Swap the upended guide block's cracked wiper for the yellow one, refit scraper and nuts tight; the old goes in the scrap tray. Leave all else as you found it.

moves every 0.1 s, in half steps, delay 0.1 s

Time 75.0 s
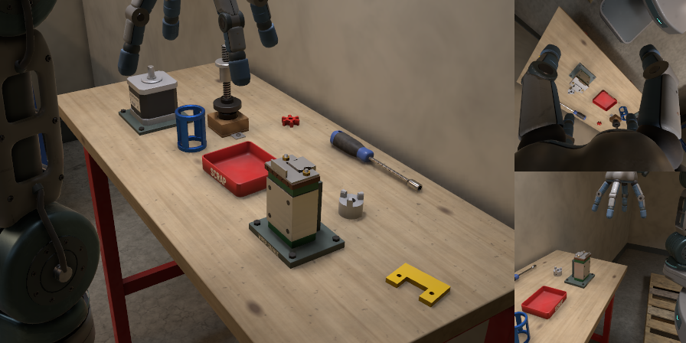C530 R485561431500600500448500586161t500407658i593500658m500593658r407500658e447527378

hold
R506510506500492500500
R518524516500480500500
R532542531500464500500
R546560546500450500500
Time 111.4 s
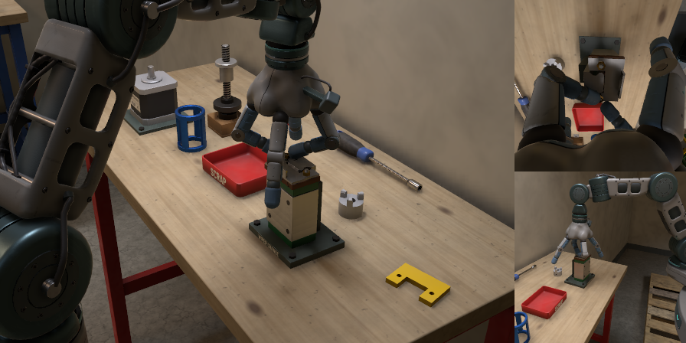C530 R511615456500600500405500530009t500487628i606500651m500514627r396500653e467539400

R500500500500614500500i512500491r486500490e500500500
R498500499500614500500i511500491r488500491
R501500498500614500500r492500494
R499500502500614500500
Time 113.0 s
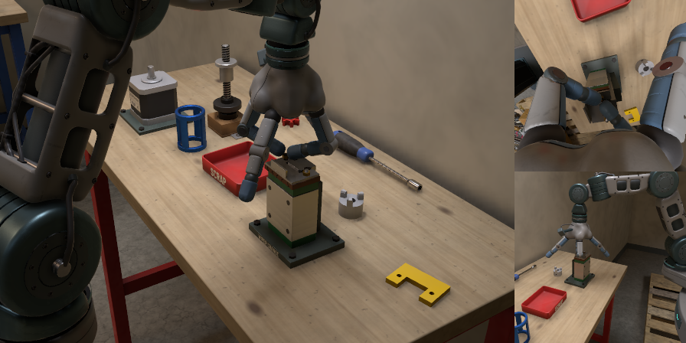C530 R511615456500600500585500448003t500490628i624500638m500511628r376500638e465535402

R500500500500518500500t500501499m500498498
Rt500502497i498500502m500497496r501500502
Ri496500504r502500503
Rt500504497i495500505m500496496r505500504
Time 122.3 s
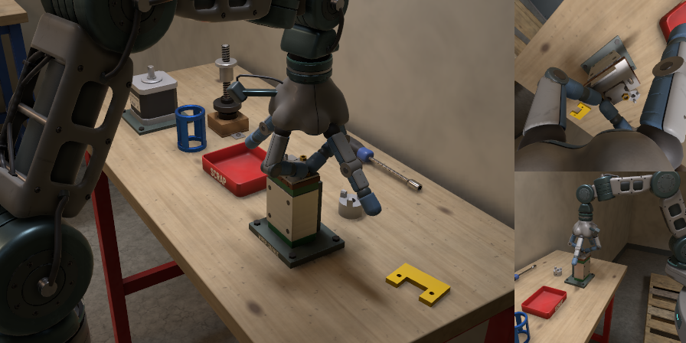C530 R518615445501600500578499562003t500490629i624500638m500511629r376500638e468536395

R500502500499410502500t500511487i493500506m500484481r506500506
R500500500500388500500t500511487i493500506m500483480r507500506
R500500500500382500500t500512488i493500506m500483481r507500506e504510493
R500500500500382500500i493500505r507500506
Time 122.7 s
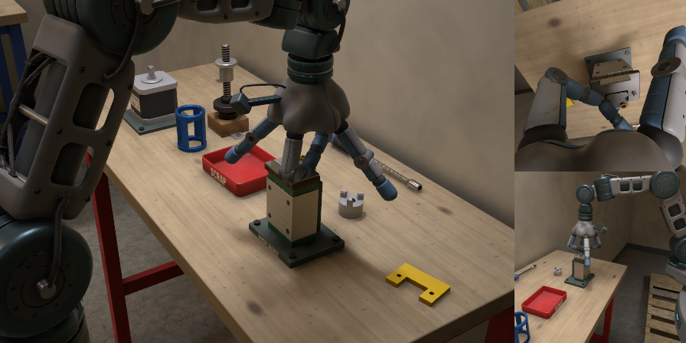C530 R518615445500600500523500597002t500490628i618500643m500510628r382500643e468537394

R500500500500384500500i493500505r507500505
R500500500500384500500i493500505
R500500500500382500500i493500505r504500503
R500500500500382500500i493500505r505500503
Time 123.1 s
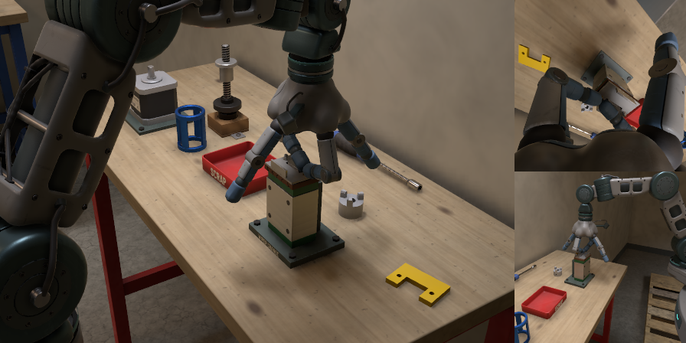C530 R518615445500600500448500586002t500490628i611500648m500510628r389500649e469538394

R500500500500394500500t500509491i496500502m500486486
Rt500503497i501500499m500495496r501500500
R500500500501502498500t500499500i504500497m500501500r497500498
R500500500501558498500t500497500i505500497m500504500
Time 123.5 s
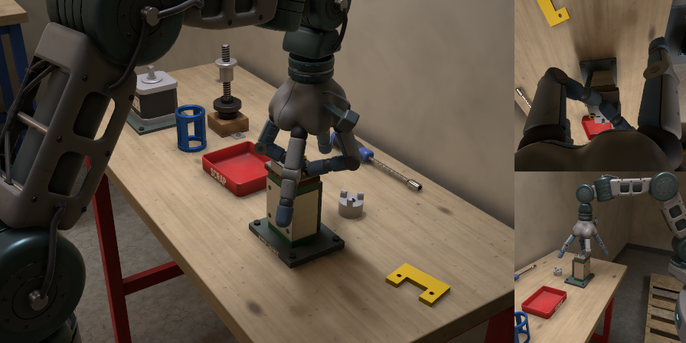C530 R518615445499600500406499534002t500490628i607500652m500510628r393500651e469538394

R500500500500598500500t500496500i503500498e500502500
R500500500500616500500i504500497r496500498
R500500500500618500500t500498500i506500495m500502500r494500495
R500500500500618500500i507500495r493500495
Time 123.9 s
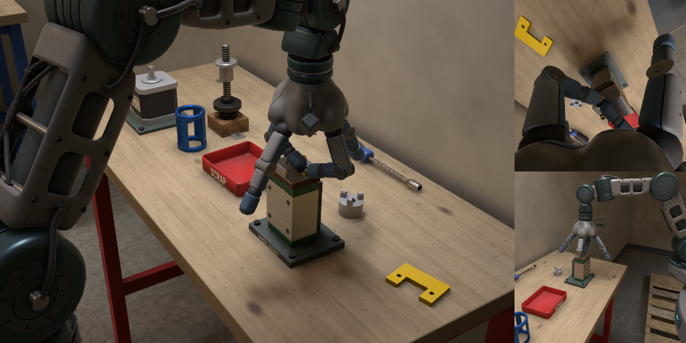C530 R518615445500600500442500581009t500486628i611500649m500514628r389500649e469538394

R500500500500618500500i507500495r494500495
R500500500500618500500i505500496r495500496
R500500500502616501500t500505500i507500494m500495500r493500494
R500500500502606501500
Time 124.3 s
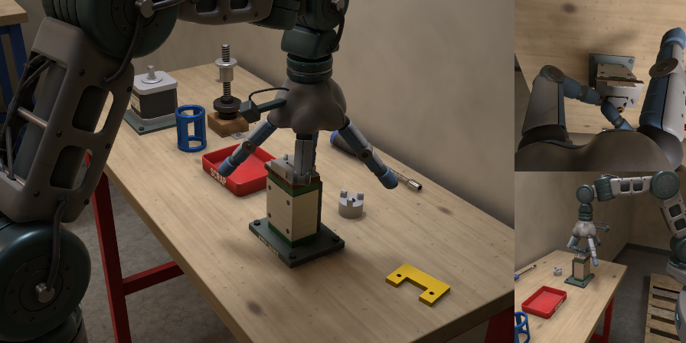C530 R518615445500600500537500593010t500486628i619500643m500515628r381500643e468536395

R500500500500590500500t500505500m500495500
R500500500500554500500t500505500m500495500r498500498e503504499
Rt500502498m500497497
Rt500502497i499500501m500497496r501500501
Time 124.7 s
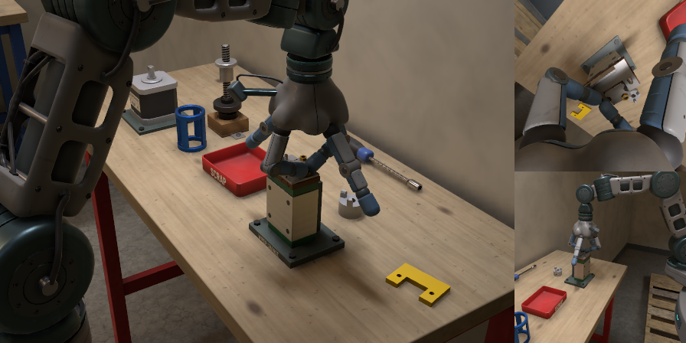C530 R518615445501600500579500561002t500490629i624500639m500511628r377500639e468536395

Ri498500502m500496495r502500502
R500502500500490500500i497500503r503500503
R500500500500450500500t500503497i497500503m500496496r503500503
R500500500500408500500i497500503m500495495r503500503
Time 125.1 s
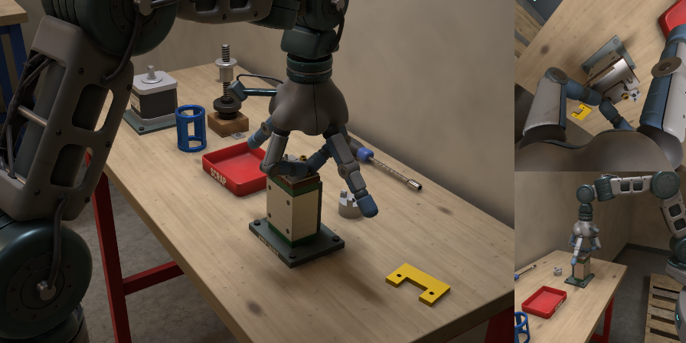C530 R518615445501600500578499563002t500490628i622500640m500511628r378500640e468536395

R500500500500386500500t500504497i496500503r503500503
R500500500500382500500i496500503m500494495r504500503
R500500500498382499500t500504496i496500503m500493494r504500503
R500500500498382499500t500505496i493500505r504500503
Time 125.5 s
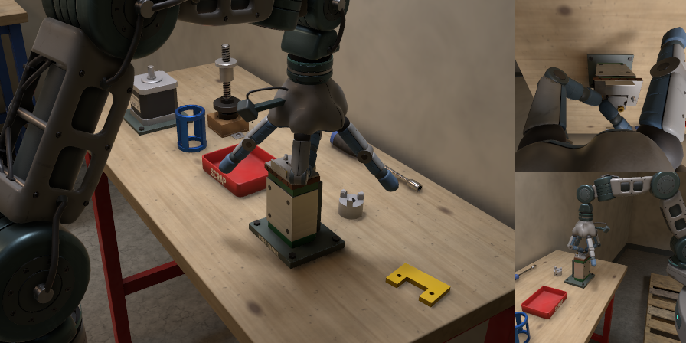C530 R518615445500600501512499599002t500490628i618500644m500511628r382500643e468537394

R500502500500384500500i493500505m500492493r507500505
R500500500500384500500t500505495i493500505r507500505
R500500500500384500500i493500505m500492492r507500505e504510495
R500502500500394500500t500504496i495500503m500494494
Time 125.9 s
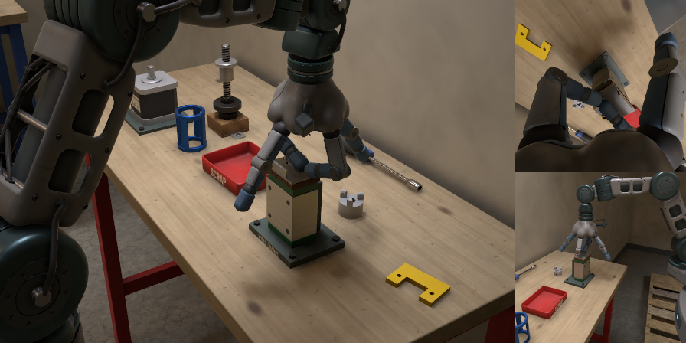C530 R518615445500600500431500572002t500490628i611500649m500511628r388500648e469537394

R500502500500442500500t500501499i501500499m500498498r499500499
R500500500500500500500t500499500i504500497m500501500r496500497
R500500500500558500500t500497500m500504500
R500500500500600500500t500496500
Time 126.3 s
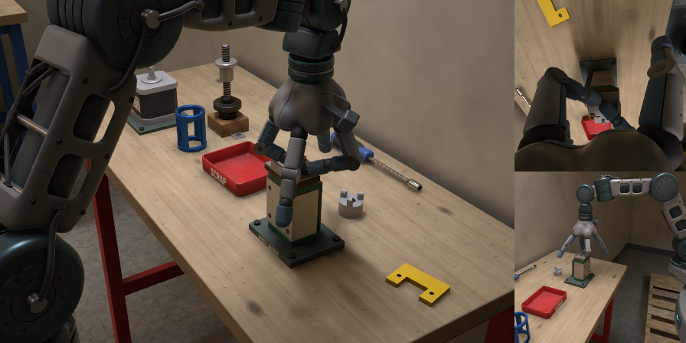C530 R518615445499600500407499536002t500490627i609500650m500511627r390500649e469539393

R500500500500616500500i504500497r496500497
R500500500500618500500i508500494r492500494
R500500500500618500500i509500493r492500494e500500500
R500500500500618500500i508500494r492500494
